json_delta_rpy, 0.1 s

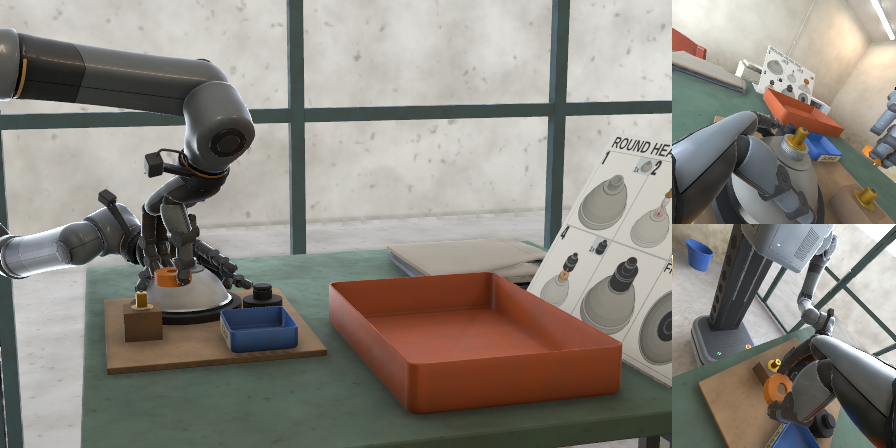R 527 -287 116, 0 2 -100, -53 85 2, 38, tips 16 16 124, 26 70 125, 6 71 125, -14 43 56. L 537 -104 51, 11 -91 -41, -99 -8 -9, 96, tips 21 16 121, 31 -120 117, 6 -109 123, -22 -144 97. Base. Camera 591 -1480 388, 13 98 -18, 99 -13 -1

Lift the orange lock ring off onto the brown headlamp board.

{"right": {"position": {"x": 0.9, "y": -2.0, "z": -16.1}, "rotation": {"roll": -0.1, "pitch": -0.1, "yaw": -5.9}, "grip": 0.24}}
